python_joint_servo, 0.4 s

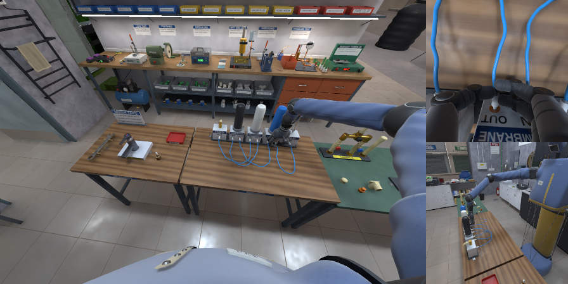R joints 83 44 -109 73 -63 1 34, 870 -444 39, 4 0 -100, 7 100 0, 0, tips 0 -14 158, 15 4 160, -15 12 160. Torso joints 843. Base. Camera 137 -4 858, 68 3 -74, 4 -100 0
arm.servo_j([1.443, 0.760, -1.911, 1.267, -1.099, 0.010, 0.599])
arm.gripper.move(0.000)
arm.move_thumb(0.000, -0.014, 0.158)
arm.move_index(0.015, 0.004, 0.160)
arm.move_middle(-0.015, 0.012, 0.160)
torso.move(0.843)
base.move(0.000, 0.000, 0.000)

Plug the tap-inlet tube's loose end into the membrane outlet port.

arm.servo_j([1.442, 0.737, -1.910, 1.220, -1.103, 0.027, 0.580])
arm.move_thumb(0.000, 0.007, 0.143)
arm.move_index(0.015, -0.013, 0.148)
arm.move_middle(-0.015, -0.007, 0.148)
